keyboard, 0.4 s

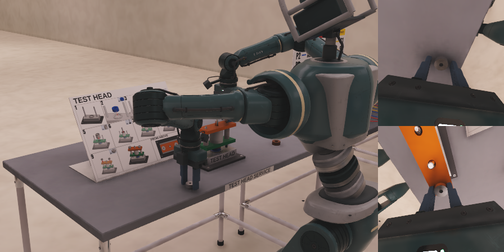R 144 469 1620, 0 100 0, -58 0 81, 28. L 6 610 1340, 0 100 0, 67 0 -74, 44. Base. Camera 628, 0 30 95, 100 0 0

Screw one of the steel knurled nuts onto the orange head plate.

R> d1 f1 q25 z15 L> e1 x40
